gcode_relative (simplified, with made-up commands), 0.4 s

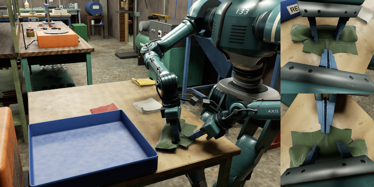R 372 69 19, -19 15 -97, 63 78 -1, 62. L 332 113 18, 37 -61 -70, -86 -51 -1, 3. Base. Camera 891 757 518, -43 -83 -37, -89 45 2

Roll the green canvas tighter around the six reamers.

T1 G91 G1 X2.3 Y-1.8 Z0.1 A0.0 B0.0 C0.0 S62.4
T2 G91 G1 X0.0 Y0.0 Z0.0 A0.0 B0.0 C0.0 S4.7
